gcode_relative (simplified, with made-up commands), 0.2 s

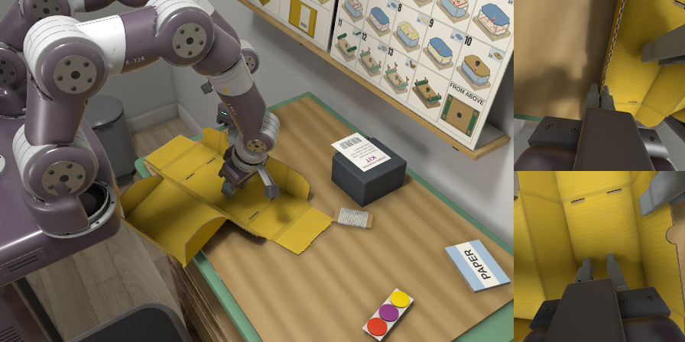R 386 -110 38, -12 41 -90, 96 27 0, 29. L 452 -8 52, -20 -7 -98, -93 -29 21, 7. Base. Camera 43 -857 814, 35 66 -67, 85 -52 -6

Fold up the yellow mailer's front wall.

T1 G91 G1 X8.4 Y13.0 Z1.2 A0.0 B0.1 C-3.3 S38.9
T2 G91 G1 X3.2 Y3.4 Z0.5 A0.0 B0.1 C-1.0 S0.3
